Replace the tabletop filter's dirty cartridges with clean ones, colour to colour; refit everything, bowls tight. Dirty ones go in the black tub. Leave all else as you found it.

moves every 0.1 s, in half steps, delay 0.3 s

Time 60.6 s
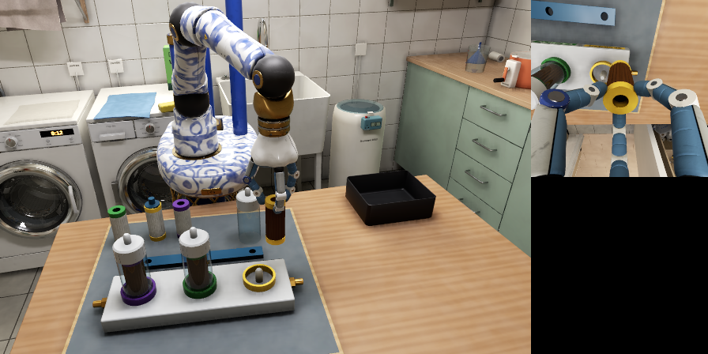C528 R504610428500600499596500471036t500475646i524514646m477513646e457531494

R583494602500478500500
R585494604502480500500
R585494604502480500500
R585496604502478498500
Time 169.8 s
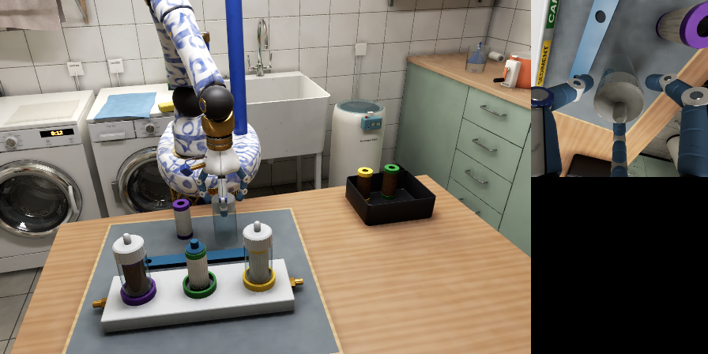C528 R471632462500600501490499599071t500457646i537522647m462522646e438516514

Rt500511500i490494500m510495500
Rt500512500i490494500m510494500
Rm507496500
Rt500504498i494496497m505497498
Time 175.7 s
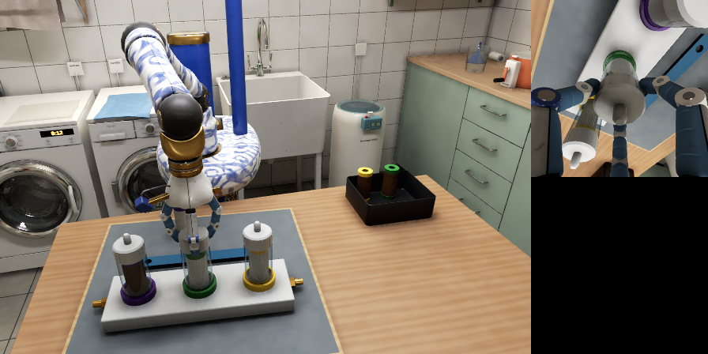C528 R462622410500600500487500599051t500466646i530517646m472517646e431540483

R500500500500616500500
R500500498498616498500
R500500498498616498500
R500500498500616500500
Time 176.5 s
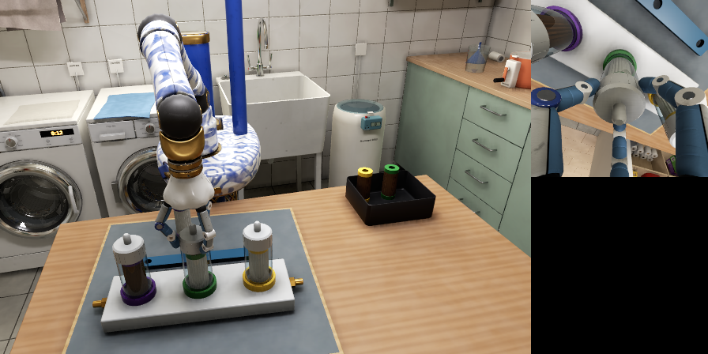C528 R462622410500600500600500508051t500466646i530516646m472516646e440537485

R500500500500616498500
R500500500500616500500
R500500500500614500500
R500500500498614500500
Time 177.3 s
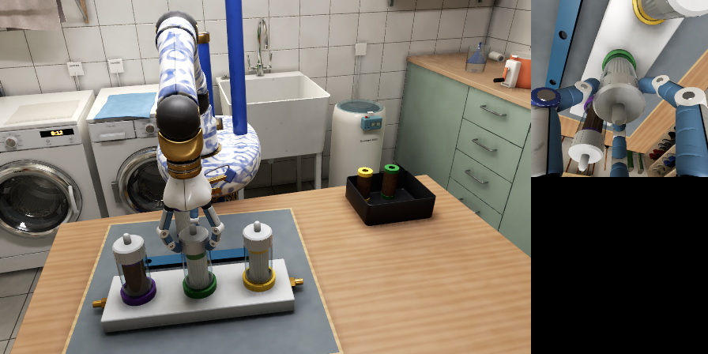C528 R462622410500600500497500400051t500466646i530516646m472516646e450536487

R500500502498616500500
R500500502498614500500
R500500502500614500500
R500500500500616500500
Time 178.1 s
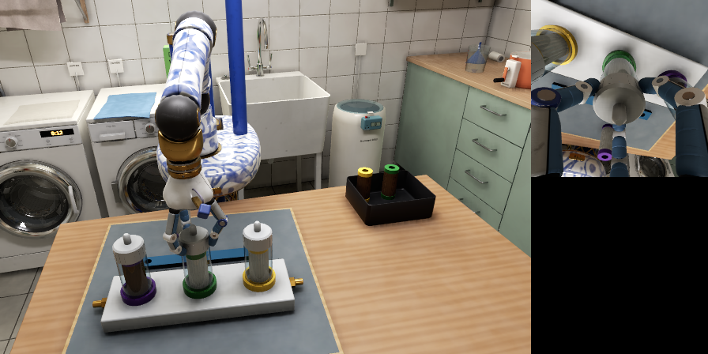C528 R461622410500600500401500515051t500466646i530516646m472516646e460536489

R502500500500612500500
R502500500500598500500
R500500500500578500500
R500500500500546500500
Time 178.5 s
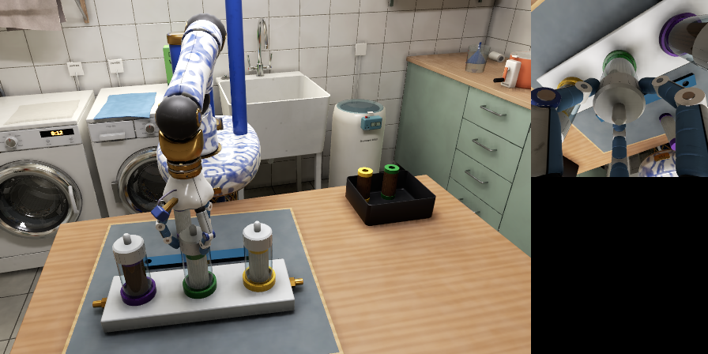C528 R461622410500600500446500584051t500466646i530516646m472516646e465538489

hold
R500500500500502500500
hold
Rt501514495i483489493m514490494
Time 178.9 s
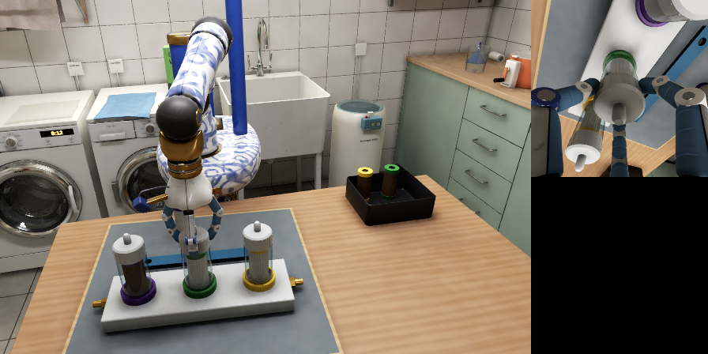C528 R461622410500600499490500599051t500466646i530516646m472516646e468539489

R500500500500498500500t500505499i494496499m505496499
R500498500500494500500t500499500i501500500m499500500
R500498500500492500500t500499500i501500500m499501500
R500500498500488500500t500499500i501501500m499501500
R500498500500466500500t500498500i501501500m499501500
R498498500500438500500t500496500i504502500m495503500
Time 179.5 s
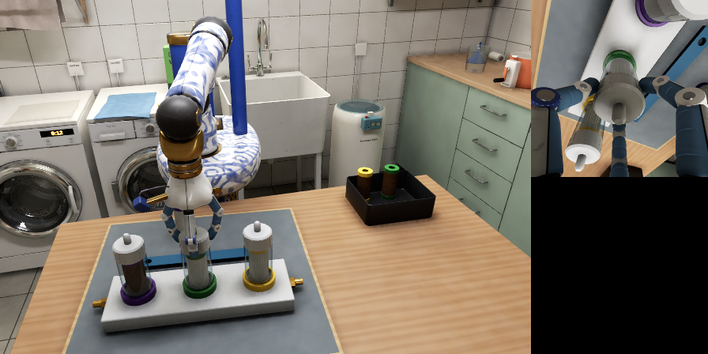C528 R461622410500600499488501599054t500464646i531517646m471516646e468539489

R498498500500412500500t500496500i504502500
R500498500500394500500m496503500
R500496500500388500500
R498496500500386502500
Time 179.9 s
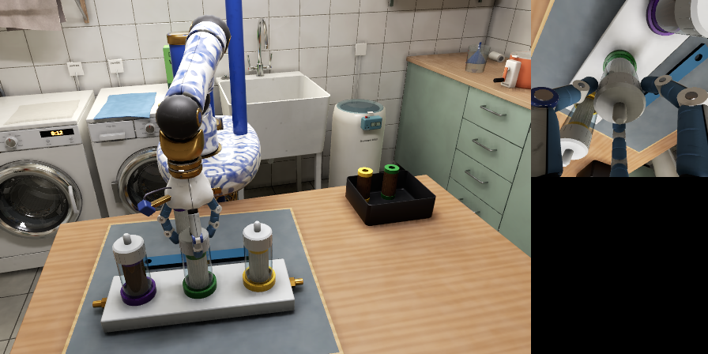C528 R461622410500600500464500593059t500462646i533519646m468518646e467538489

R498498500500386502500
R500498500500386500500t500499500
R500498500500386500500
R500498500500386500500
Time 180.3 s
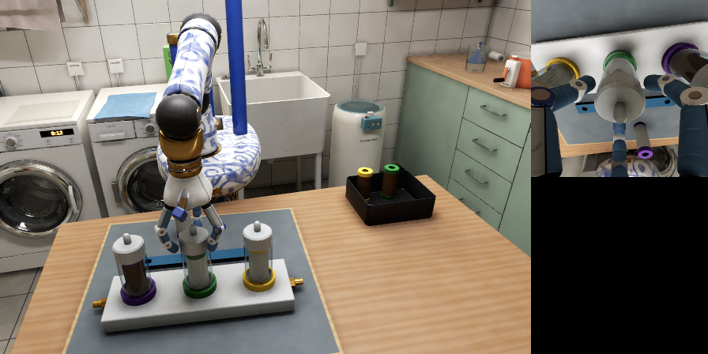C528 R461622410500600500408500539066t500459646i536520646m464520646e462537489

R500500500500386500500
R500500500500386500500
R500500500500386500500
R500498500500386500500
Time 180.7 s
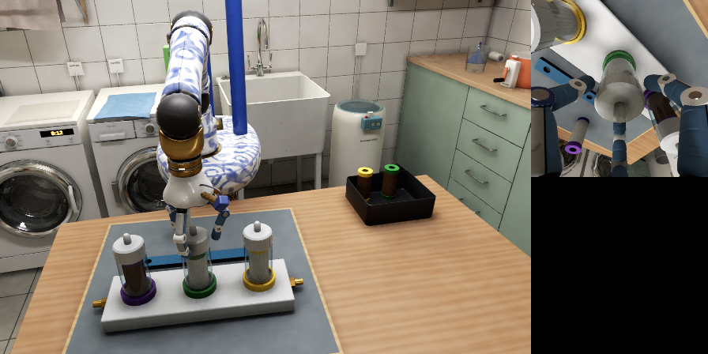C528 R462621410500600500409500458067t500459646i536520646m464521646e457535489

R498498500500386502500
R498500500500384502500
R500500500502384502500
R500500500502386500500
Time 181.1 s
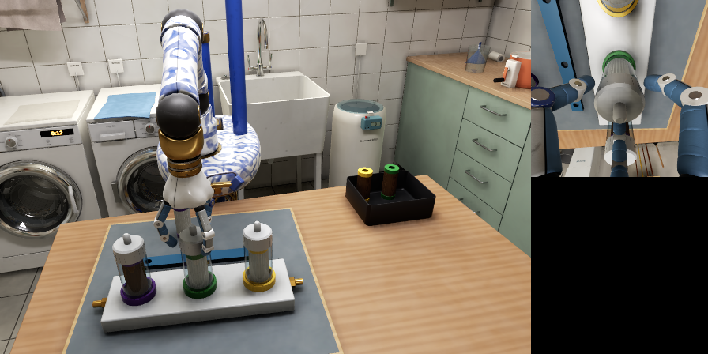C528 R462621410500600499470500405067t500459646i536520646m464521646e452535488

R500500500500386500500
R500500500500386500500
R500500500500386502500
R500500500500386502500
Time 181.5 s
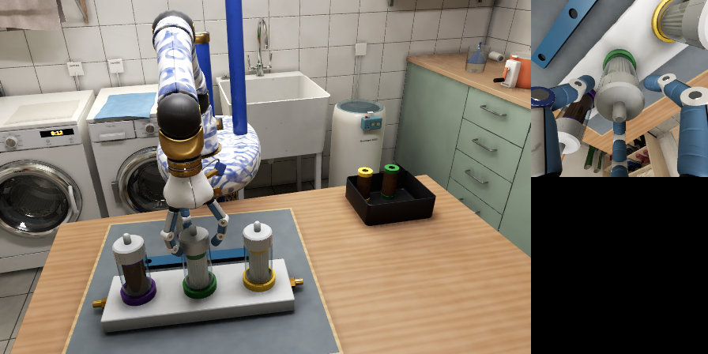C528 R462621410500600500551500414067t500459646i536520646m464521646e447535487

R500500500502386500500
R500500500502386500500
R500500500500386502500
R500500502500386502500
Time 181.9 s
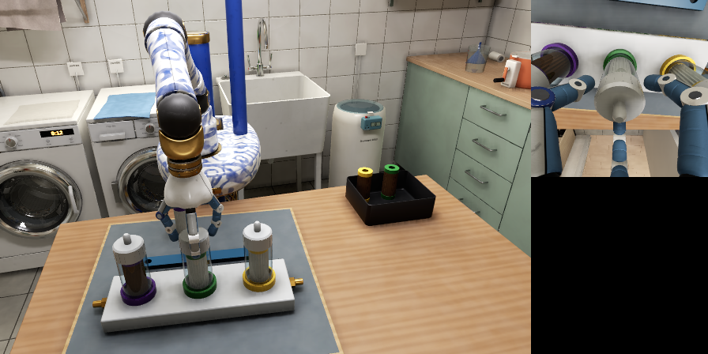C528 R462621410500600499598500481067t500459646i536520646m464521646e443536486

R500500502500386500500
R500500500500386500500
R500500500500386500500
R500500500500388502500e473514492
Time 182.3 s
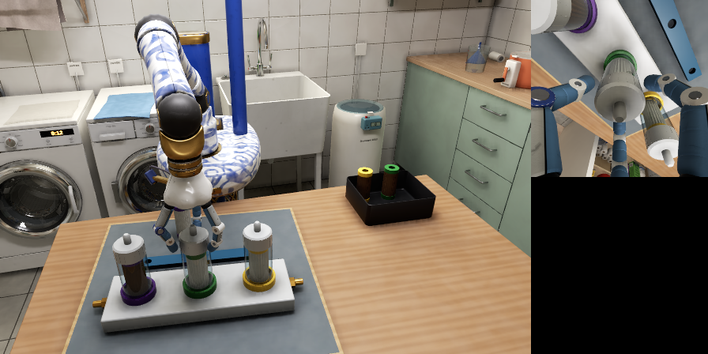C528 R462621410500600500580500560067t500459646i536520646m464521646e438537485

R500500500500402502500
R500500500500422500500
R500500500500456500500
R500500500500484500500
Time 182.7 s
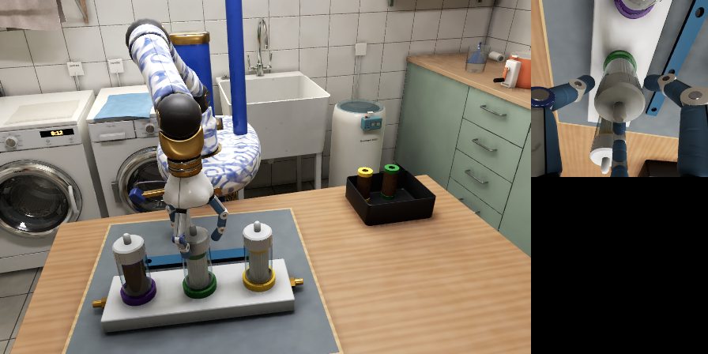C528 R462621410500600499510500600067t500459646i536520646m464521646e433539484

hold
hold
Rt500502500i498499500m502499500
Rt500508500i493496500m507496500
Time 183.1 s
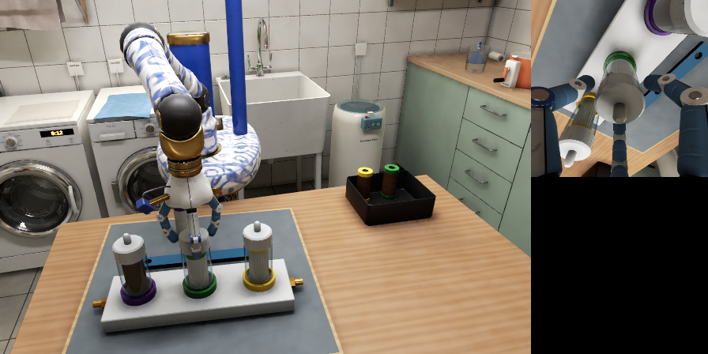C528 R462622410500600499473501596067t500459646i536520646m464521646e430541483

Rt500511500i490495500m510494500
Rt500511500i490495500m509495500
Rt500502499i495498498m505497498
Rt500508497i487493495m514492495
Rt500515494i479488491m522488491
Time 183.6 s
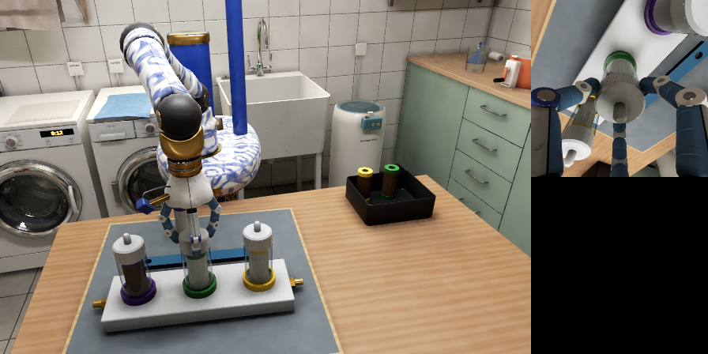C528 R462622410500600499473501596054t500466647i531517647m469518647e430541483

Rm521488491
R500498500500504500500
R500498500500530500500
R500500500500560500500
R500500500500588500500
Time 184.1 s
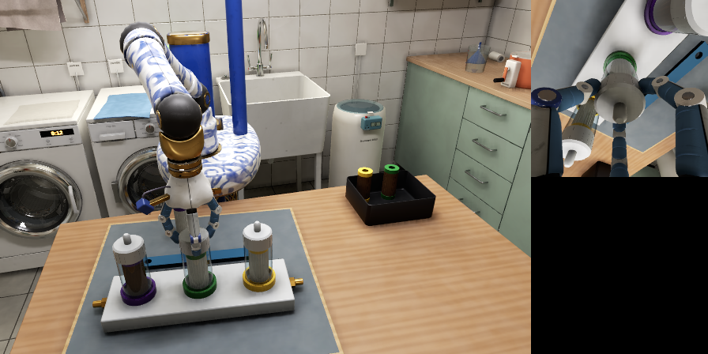C528 R462622410500600499473501596052t500467646i530517646m470517646e430541483

R500500502500606500500
R500500502500614500500
R500500500498616498500
R500500500498616498500
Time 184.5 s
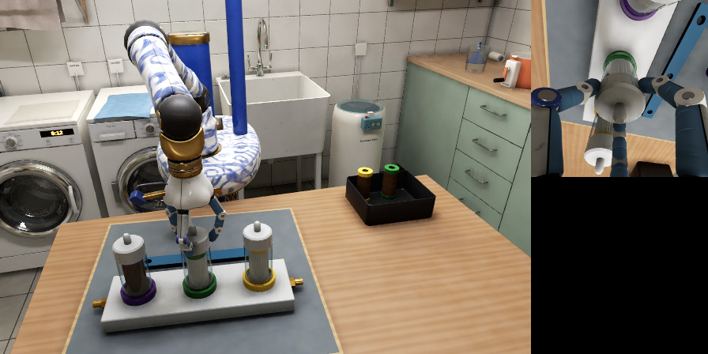C528 R462622410500600500522500598052t500467646i530516646m471517646e433540484

R500500500500616500500
R500500500500616500500
R500500500500616500500
R500500502498616498500i479491492
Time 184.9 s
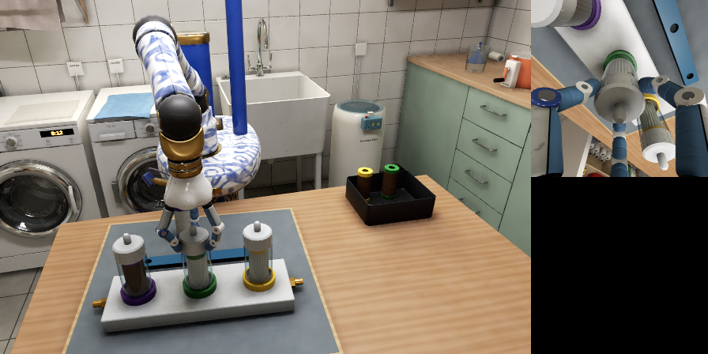C528 R462622410500600500587500549052t500467646i530516646m471517646e438537485

R500500500498616498500
R500500500500614500500
R500500500500614500500
R500500500500616500500
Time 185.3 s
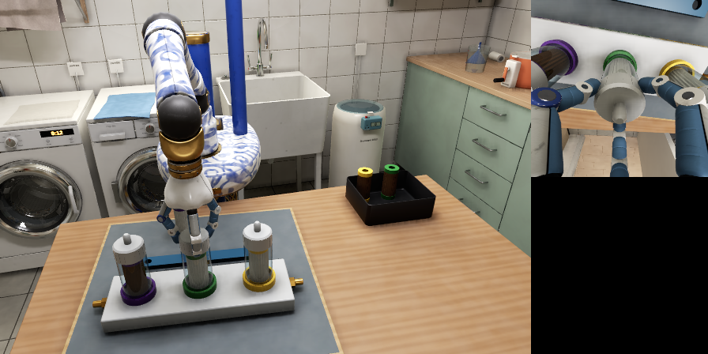C528 R462622410500600500594500466052t500467646i530516646m470517646e443536486

R500500500498616500500
R500500500498616500500
R500498500498616500500
R500498500500616498500
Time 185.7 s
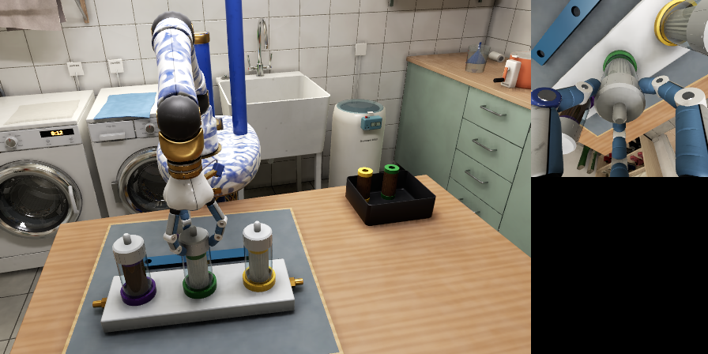C528 R462622410500600501538501407052t500467646i530516646m470517646e448536487

R500500500500614500500
R500500500500614500500
R500500500498616500500
R500500500498616500500
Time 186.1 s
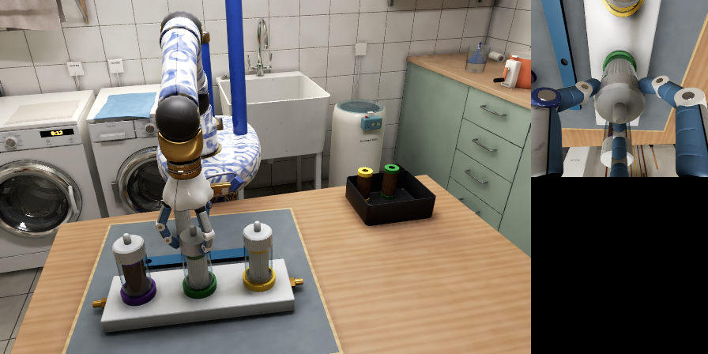C528 R462622410501600501456501410052t500467646i530516646m470517646e452536487

R500500500500616500500
R500500500500616500500
R500500502500616500500
R500500502500614500500
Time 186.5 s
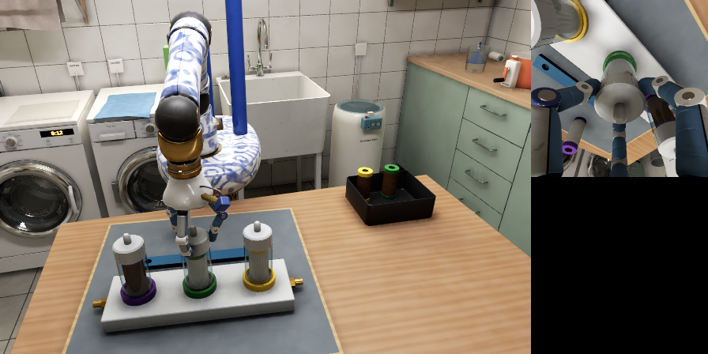C528 R462622410501600500404501473052t500467646i530516646m470517646e457536488

R500500500502614500500
R500500500502616500500
R500500502500614500500
R500500502500600500500
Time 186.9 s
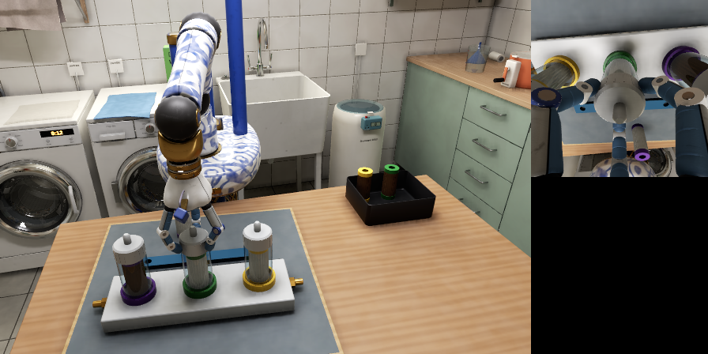C528 R461622410501600500416501554052t500467646i530516646m471517646e462537489

R500500502500578500500
R500500502500546500500
hold
hold
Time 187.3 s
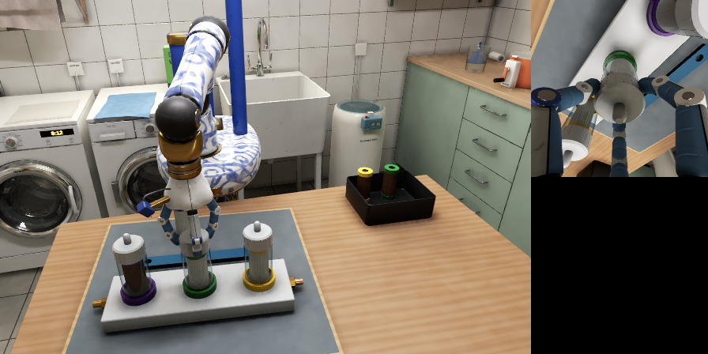C528 R461622410500600499477501597052t500467646i530516646m470517646e467539489

hold
R500498500500496500500t500508498i489496497m511495497
R500498500500494500500t500501500i499500500m501500500
R500500500500492500500t500499500i501500500m499500500
R500500500500486500500t500498500i501500500m499501500
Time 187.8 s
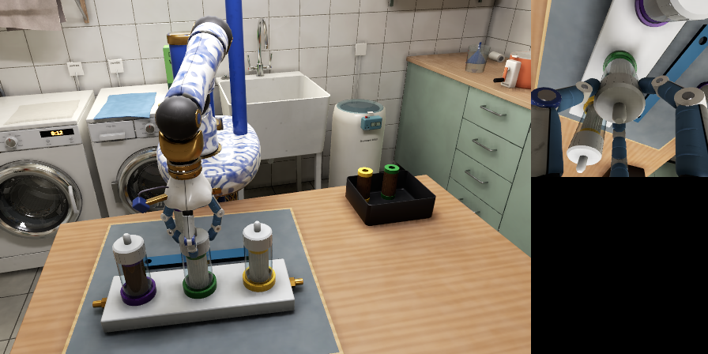C528 R461622410500600499491501600052t500466646i530516646m470516646e468539489

R500500500500464500500t500498500i502500500m499501500
R498500500500438500500t500498500i502501500m498501500
R498498500500412500500t500495500i505503500m496503500
R500498500500396502500i504503500
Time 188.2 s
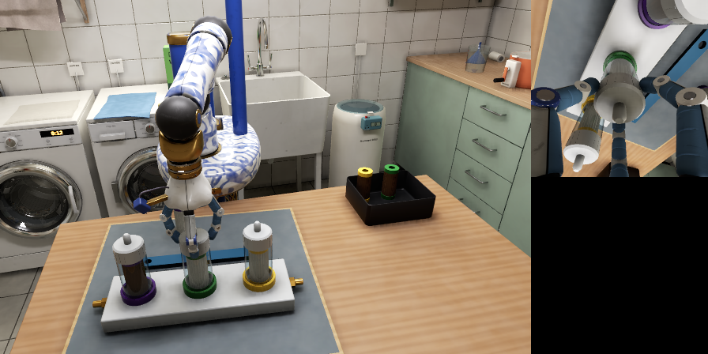C528 R461622410500600499484501599056t500464646i531517646m468517646e468539489

R500498500500388502500
R500498500500386500500
R500498500500386500500
R500498502500386500500
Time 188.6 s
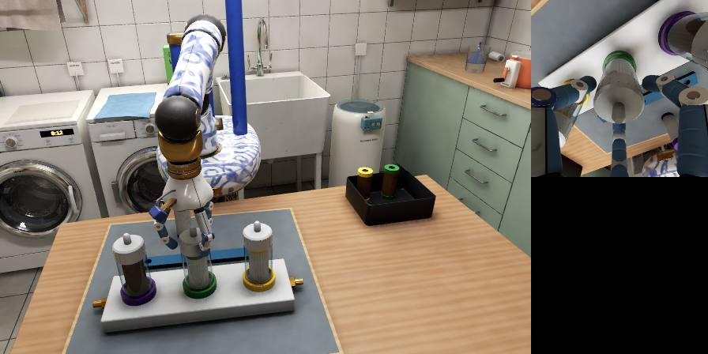C528 R461622410500600500432500573064t500460646i535520646m465520646e464538489

R500500502500384500500
R500500500500384500500
R500500500500386502500
R500500500500386502500
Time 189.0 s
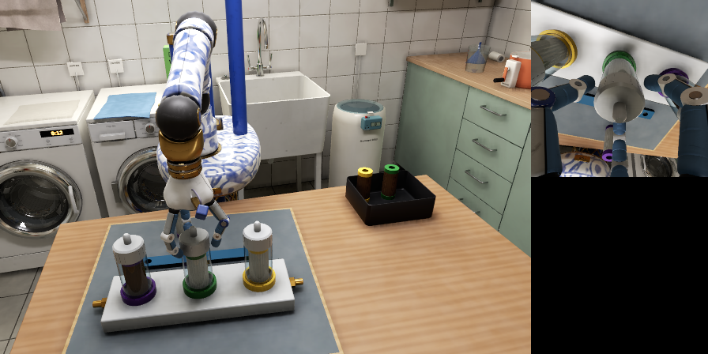C528 R462622410500600500400500499067t500459646i536520646m464520646e459536489

R500500500500386500500
R498498500502386500500
R498498500502386500500
R500500500500386500500
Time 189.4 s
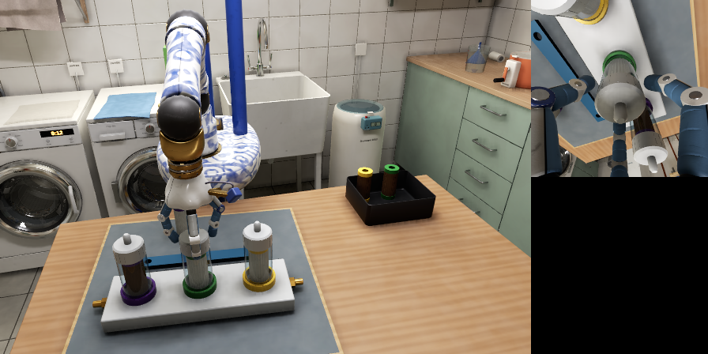C528 R462622410500600500434499425067t500459646i536520646m464520646e455535488

R500500500500386500500
R500500500500386500500
R500500500500386500500
R500500500500386502500
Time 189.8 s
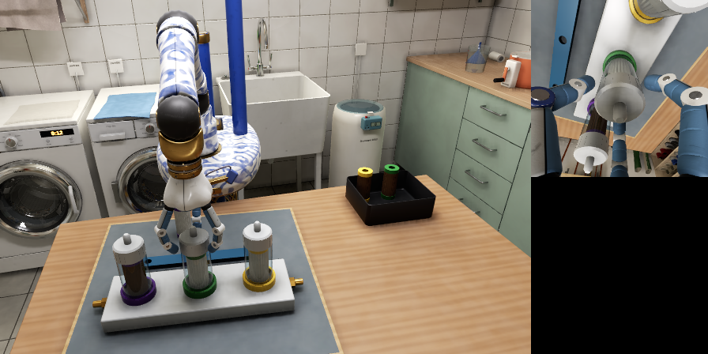C528 R462622410500600500512500401067t500459646i536520646m464520646e450535487

R500500500500386502500
R500500500502386500500
R500500500502386500500
R500500500500386500500
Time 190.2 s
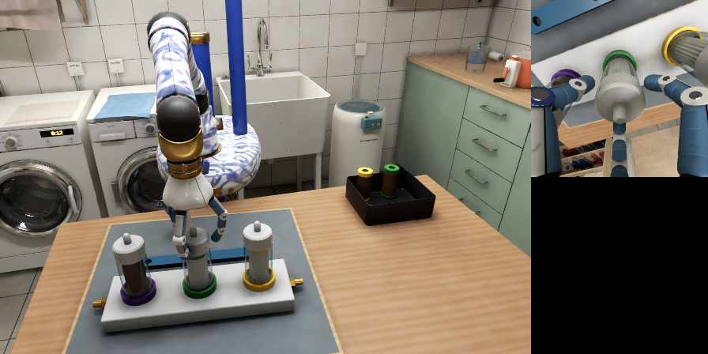C528 R462622410500600500582500442067t500459646i536520646m464520646e445536487

R500500500500386500500
R500500500500386502500
R500500500500386502500
R500500502500386500500
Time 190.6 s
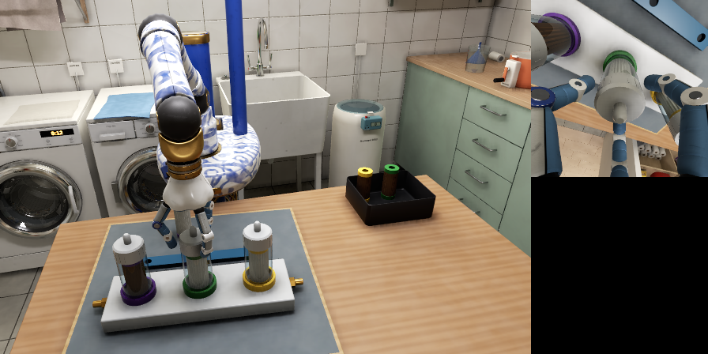C528 R462622410500600500598500522067t500459646i536520646m464520646e440537485

R500500500502386500500
R500500500500388500500
R500500500500402500500
R500500502500422500500
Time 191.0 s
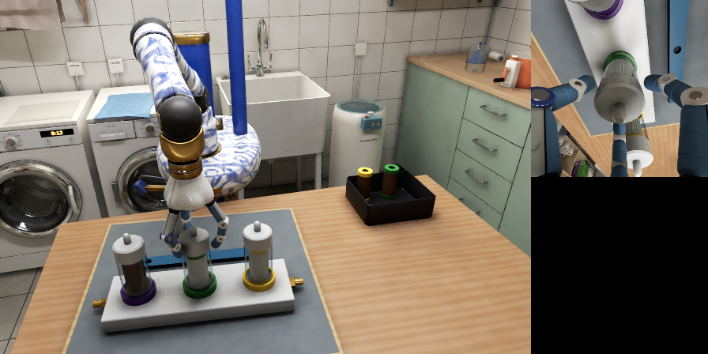C528 R462622410500600500549500587067t500459646i536520646m464520646e435538484

R500498500500454500500e486508495
R500500500
hold
hold
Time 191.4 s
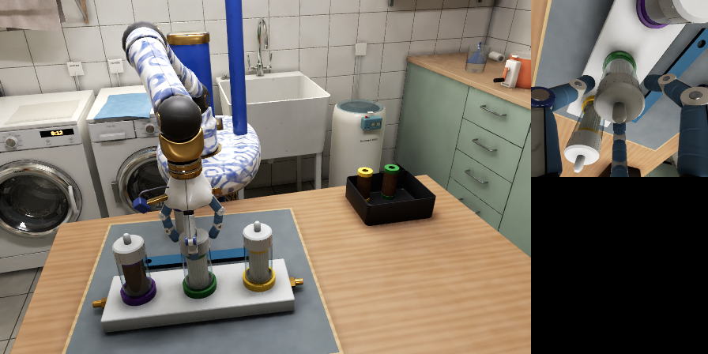C528 R462622410500600500480500598067t500459646i536520646m464520646e431540483

Rt500502500i498499500m502499500
Rt500508500i493496500m507496500
Rt500511500i490495500m510494500
Rt500510500i490495500m509495500
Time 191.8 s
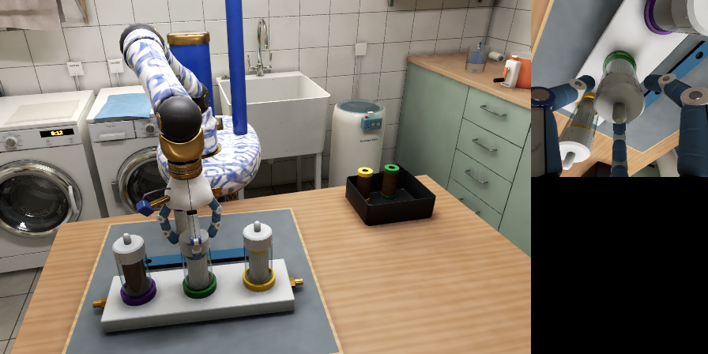C528 R462622410500600500473500596067t500459646i536520646m464520646e430541483

Rt500506498i492496497m509495497
Rt500517493i478487490m523487489
Rt500528487i466480480m535480479
Rt500528487
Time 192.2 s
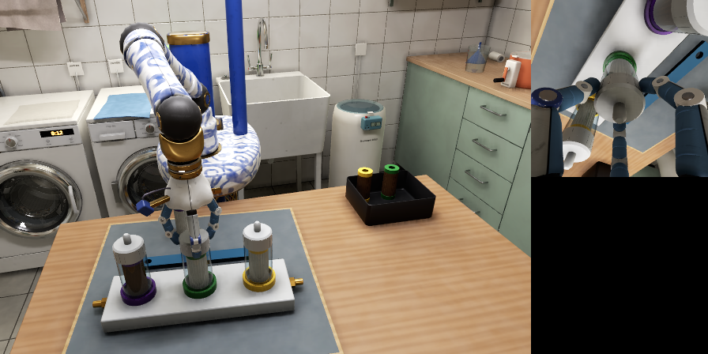C528 R462622410500600500473500596054t500465647i530517647m470517647e430541483

R500498500500504500500
R500498500500532500500t500527488m533480480
R500498500500562500500m533479480
R500498500500592500500
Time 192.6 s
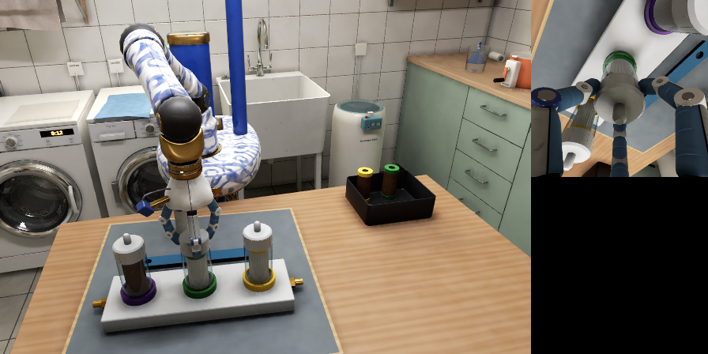C528 R462623410500600500474500596051t500467646i529517646m472517646e430541483

R500498500498610500500
R500498500498618500500
R500498500498620500500
R500498500500620500500
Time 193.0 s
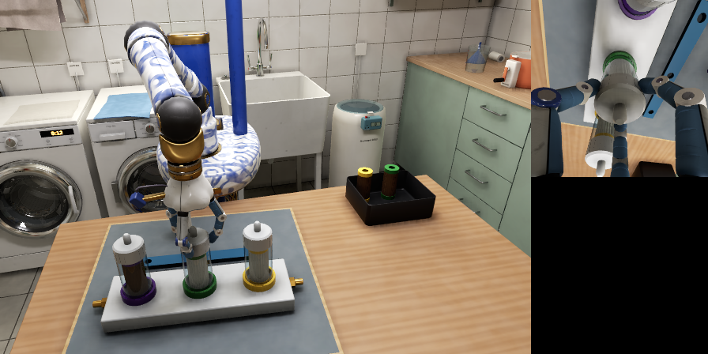C528 R462623410500600500524500597051t500467645i529516646m472518646e433540483

R500500500500618500500i466482481m532477480
R500500500498618500500
R500498500498620500500
R500498500498620500500
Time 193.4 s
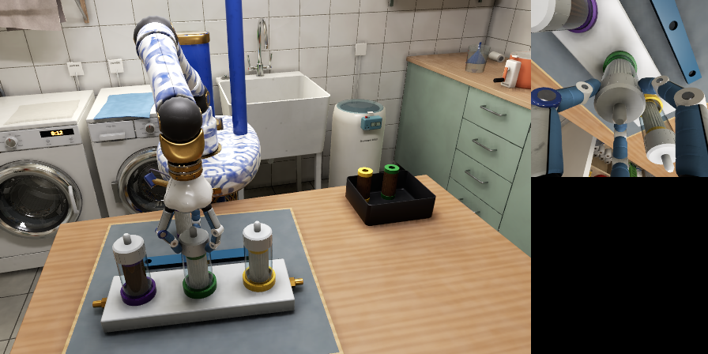C528 R462623410500600500590500544051t500467645i529516646m472518646e438538485

R500498500500620498500
R500498500500620498500
R500498500498620500500
R502498500498620502500
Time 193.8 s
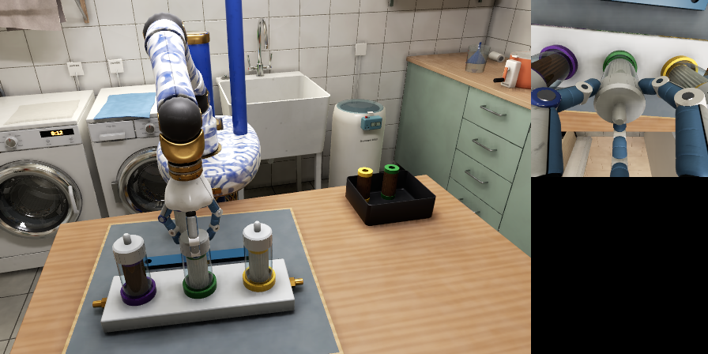C528 R462623410500600500591500460051t500467645i529516645m471517646e443536486

R500498500500620500500
R500498500500618498500
R500498500498618500500
R500498500498620500500
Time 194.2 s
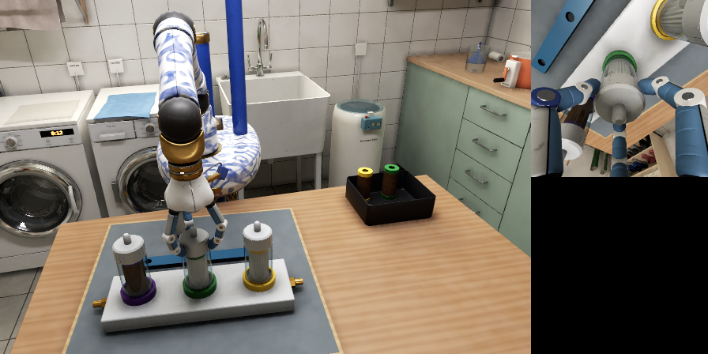C528 R462623410500600500527500404051t500466645i529516645m471517646e448536487

R500498500500620500500
R500498500500620500500
R500498502500620500500
R500498502500620500500
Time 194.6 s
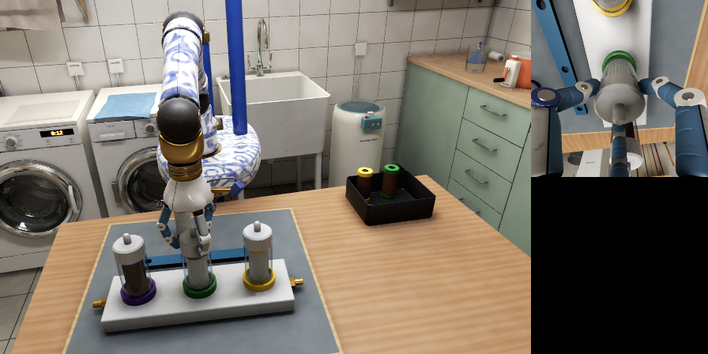C528 R462623410500600500444500417051t500467645i528517645m471517646e453536488

R500498500500620500500
R500498502500620500500
R502498502500616500500
R502498502500602500500
